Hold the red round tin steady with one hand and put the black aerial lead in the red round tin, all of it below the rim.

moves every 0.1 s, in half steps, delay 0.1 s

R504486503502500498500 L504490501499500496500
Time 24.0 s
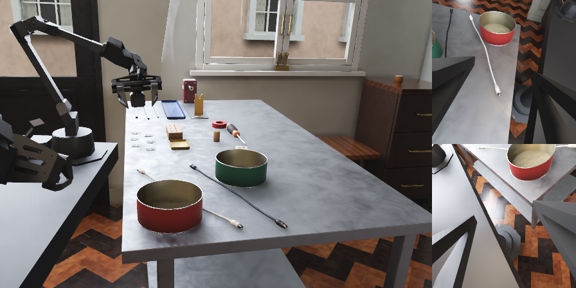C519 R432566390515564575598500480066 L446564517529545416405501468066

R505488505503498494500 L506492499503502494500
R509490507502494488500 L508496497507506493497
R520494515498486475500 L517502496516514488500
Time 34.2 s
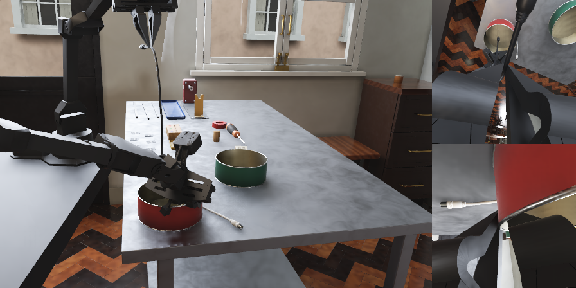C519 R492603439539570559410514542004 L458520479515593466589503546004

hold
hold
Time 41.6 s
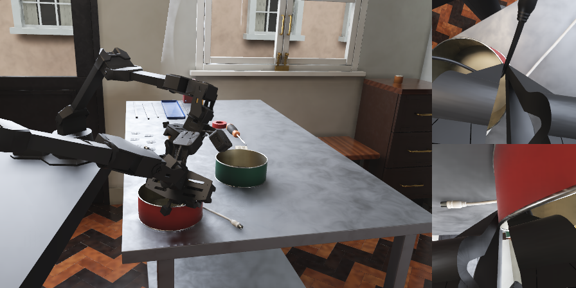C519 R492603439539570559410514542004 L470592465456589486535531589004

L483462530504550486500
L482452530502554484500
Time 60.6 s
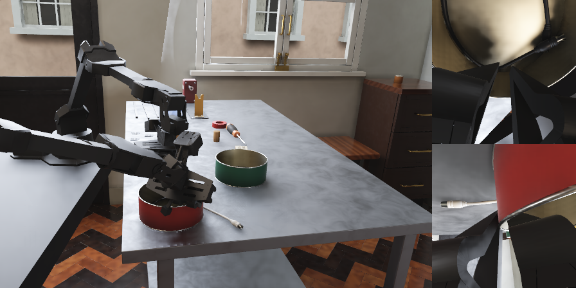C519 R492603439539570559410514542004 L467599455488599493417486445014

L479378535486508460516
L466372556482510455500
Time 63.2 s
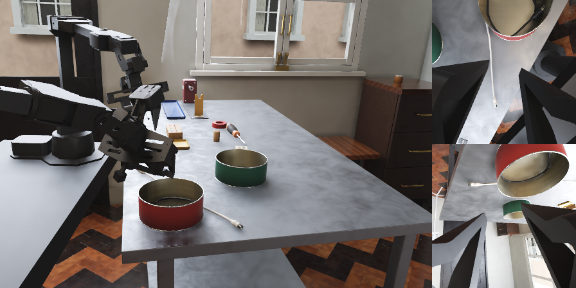C519 R475575419539571560410514542041 L456571473524594477413510452036

hold
hold
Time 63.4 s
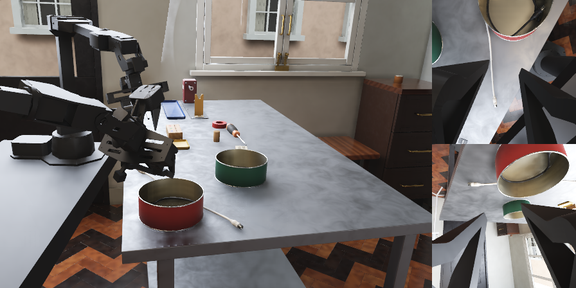C519 R475575419539571560410514542041 L456571473524594477413510452036

done
